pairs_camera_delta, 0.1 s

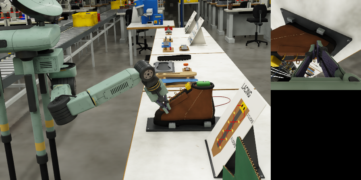R 140 78 1555, 42 64 64, -86 51 5, 4. Base. Camera 647, -5 -96 -29

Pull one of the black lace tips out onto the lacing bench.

position x=+0 y=+0 z=+0 grip=-4 | base forward=+0 left=+0 turn_left=+0.0
